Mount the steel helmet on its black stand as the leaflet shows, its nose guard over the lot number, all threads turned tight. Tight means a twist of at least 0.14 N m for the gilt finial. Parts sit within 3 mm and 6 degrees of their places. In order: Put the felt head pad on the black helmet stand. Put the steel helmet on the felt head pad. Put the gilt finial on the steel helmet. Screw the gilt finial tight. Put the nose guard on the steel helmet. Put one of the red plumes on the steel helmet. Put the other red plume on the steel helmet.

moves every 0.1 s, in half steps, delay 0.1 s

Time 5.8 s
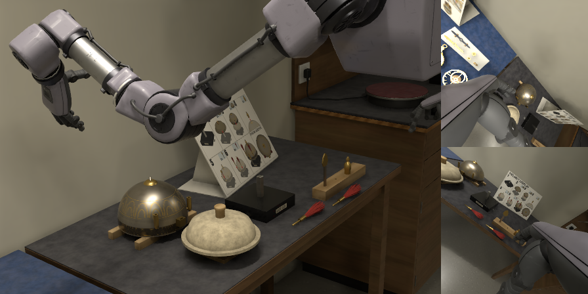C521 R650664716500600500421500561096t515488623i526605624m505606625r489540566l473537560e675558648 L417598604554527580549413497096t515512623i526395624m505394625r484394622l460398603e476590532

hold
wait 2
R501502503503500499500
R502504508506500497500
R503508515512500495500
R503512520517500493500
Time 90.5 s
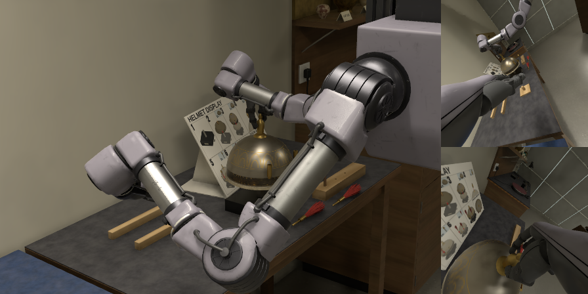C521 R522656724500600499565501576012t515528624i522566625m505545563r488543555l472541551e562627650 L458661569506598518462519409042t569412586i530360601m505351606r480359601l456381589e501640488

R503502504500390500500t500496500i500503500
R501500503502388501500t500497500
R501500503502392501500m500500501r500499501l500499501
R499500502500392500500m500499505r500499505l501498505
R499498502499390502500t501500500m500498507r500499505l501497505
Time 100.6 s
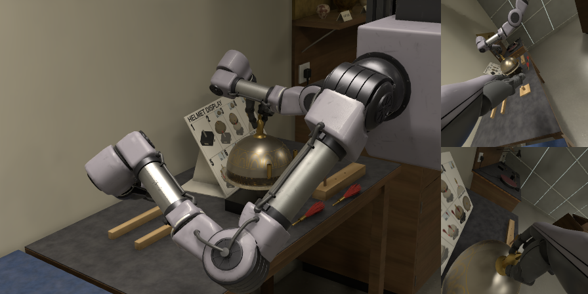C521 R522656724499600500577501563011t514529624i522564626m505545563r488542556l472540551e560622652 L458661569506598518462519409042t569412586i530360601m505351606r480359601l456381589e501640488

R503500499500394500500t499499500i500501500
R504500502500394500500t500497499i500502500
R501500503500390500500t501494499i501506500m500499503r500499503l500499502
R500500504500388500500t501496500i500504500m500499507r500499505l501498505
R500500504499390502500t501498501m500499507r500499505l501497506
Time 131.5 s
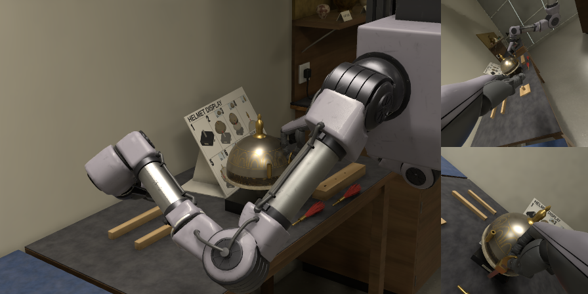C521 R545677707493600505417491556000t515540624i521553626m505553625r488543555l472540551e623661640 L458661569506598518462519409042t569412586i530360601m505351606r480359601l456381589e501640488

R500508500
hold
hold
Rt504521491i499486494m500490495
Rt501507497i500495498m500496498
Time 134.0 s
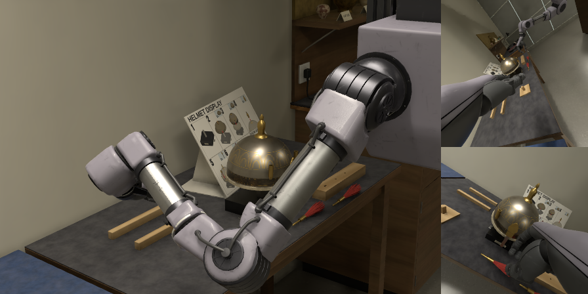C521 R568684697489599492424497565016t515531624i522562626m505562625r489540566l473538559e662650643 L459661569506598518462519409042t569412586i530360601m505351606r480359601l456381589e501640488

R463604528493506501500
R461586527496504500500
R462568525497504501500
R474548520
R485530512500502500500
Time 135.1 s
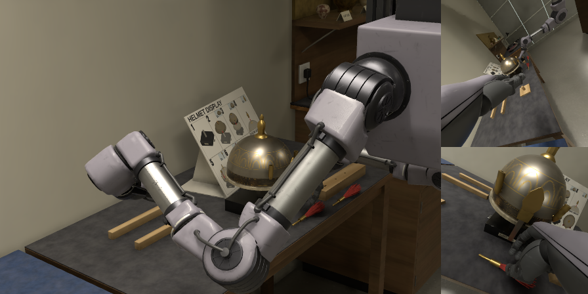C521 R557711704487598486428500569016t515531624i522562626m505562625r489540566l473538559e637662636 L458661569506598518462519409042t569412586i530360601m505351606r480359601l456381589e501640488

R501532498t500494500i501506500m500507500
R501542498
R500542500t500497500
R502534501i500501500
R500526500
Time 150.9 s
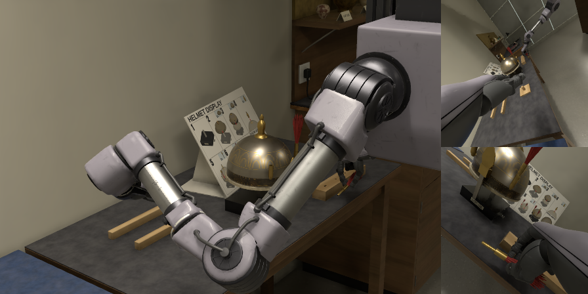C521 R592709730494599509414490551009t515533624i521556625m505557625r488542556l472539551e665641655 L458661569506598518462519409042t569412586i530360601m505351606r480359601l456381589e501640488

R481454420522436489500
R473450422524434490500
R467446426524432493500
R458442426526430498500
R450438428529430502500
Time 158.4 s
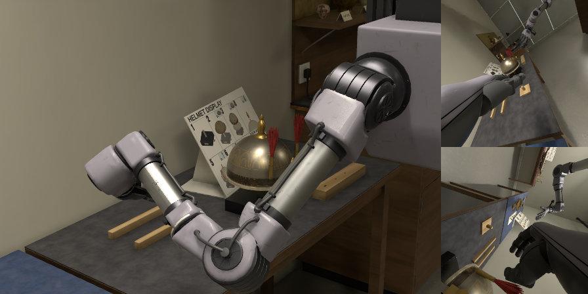C521 R558665677423539551447506415029t515525624i522569625m505569625r489540566l473538559e684624654 L458661569506598518462519409042t569412586i530360601m505351606r480359601l456381589e501640488

hold
R500500500
hold
hold
hold
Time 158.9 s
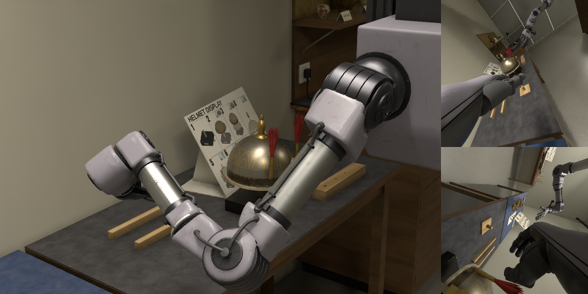C521 R558665677423539551447505416029t515525624i522569625m505569625r489540566l473538559e684623654 L458661569506598518462519409042t569412586i530360601m505351606r480359601l456381589e501640488

hold
hold
hold
hold
hold
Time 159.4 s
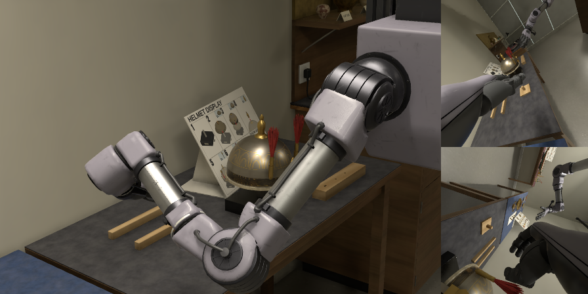C521 R558665677423539551447505416029t515525624i522569625m505569625r489540566l473538559e684623654 L458661569506598518462519409042t569412586i530360601m505351606r480359601l456381589e501640488

done
